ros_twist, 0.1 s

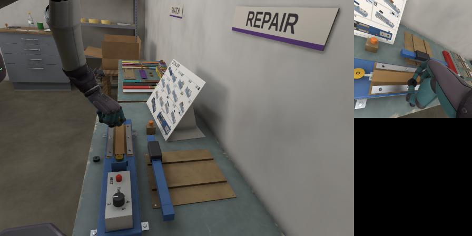R 456 96 106, -1 0 -100, 88 -48 0, 10, tips 17 29 107, 18 62 108, 7 45 63, -10 43 56, -22 42 50. Base. Camera 497 -621 511, 25 86 -45, 97 -24 8

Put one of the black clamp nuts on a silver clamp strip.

twist: {linear: {x: 0.102, y: -0.014, z: 0.000}, angular: {x: 0.03, y: 0.02, z: 1.87}}
gripper: {position: 0.000}
thumb: {thumb_x: 0.000, thumb_y: 0.000, thumb_z: 0.000}
index: {index_x: 0.000, index_y: 0.000, index_z: 0.000}
middle: {middle_x: 0.000, middle_y: 0.000, middle_z: 0.000}
ring: {ring_x: 0.000, ring_y: 0.000, ring_z: 0.000}
little: {little_x: 0.000, little_y: 0.000, little_z: 0.000}
cmd_vel: {linear: {x: 0.000, y: 0.000}, angular: {z: 0.00}}
